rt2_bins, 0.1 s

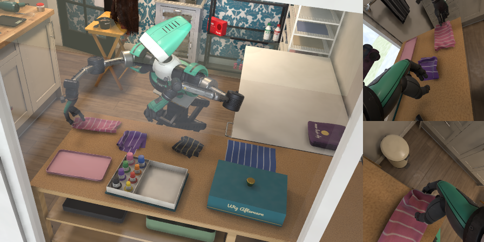R 680 -155 813, -23 50 -83, 35 -75 -56, 54, tips 15 12 124, 24 81 125, 7 81 125, -10 40 66, -22 39 60. L 491 227 920, 0 0 -100, -86 51 0, 19, tips 15 -30 124, 23 -63 125, 6 -64 125, -10 -40 66, -21 -39 59. Base. Camera 1626 1178 1993, -67 -46 -59, -60 79 7

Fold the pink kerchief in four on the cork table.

0 128 129 131 122 126 128 112 128 128 128 128 128 128 128 128 128 128 128 128 128 128 128 128 128 128 128 128 128 205 128 128 128 128 128 128 128 128 128 128 128 128 128 128 128 128 128 128
